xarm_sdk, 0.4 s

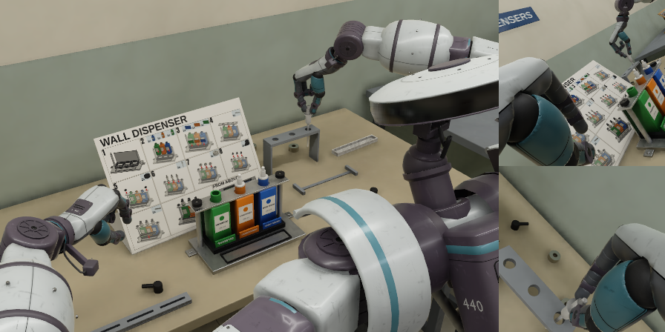R 858 -204 989, -1 -1 -100, 91 41 -1, 0, tips 21 44 153, 24 72 155, 9 54 80. L 504 451 1014, 42 -41 -81, -58 57 -58, 4, tips 21 -41 153, 24 -76 155, 8 -54 93. Base. Camera -383 575 1671, 77 -36 -52, -43 -90 -2
right.set_servo_cartesian([858.3, -204.4, 989.4, -179.4, 0.1, 114.3])
right.set_gripper_position(0)
right.move_thumb(21.2, 43.7, 153.1)
right.move_index(24.1, 71.7, 154.7)
right.move_middle(9.1, 54.3, 79.7)
left.set_servo_cartesian([504.4, 451.1, 1013.9, -144.3, 0.3, -134.6])
left.set_gripper_position(30)
left.move_thumb(21.1, -40.6, 153.0)
left.move_index(23.5, -76.2, 155.4)
left.move_middle(8.0, -54.3, 92.6)
base.move(0.0, 0.0, 0.0)

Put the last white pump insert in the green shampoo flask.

right.set_servo_cartesian([858.2, -204.2, 1051.2, -179.3, 0.1, 114.3])
right.move_thumb(23.2, 54.9, 149.6)
right.move_index(26.1, 61.2, 151.4)
right.move_middle(9.1, 55.1, 78.6)
left.set_servo_cartesian([504.4, 451.4, 1013.8, -144.3, 0.3, -134.6])
left.set_gripper_position(31)
left.move_thumb(21.3, -41.1, 153.0)
left.move_index(23.4, -76.0, 155.3)
left.move_middle(8.0, -54.3, 92.7)
base.move(-0.2, -0.1, 0.0)
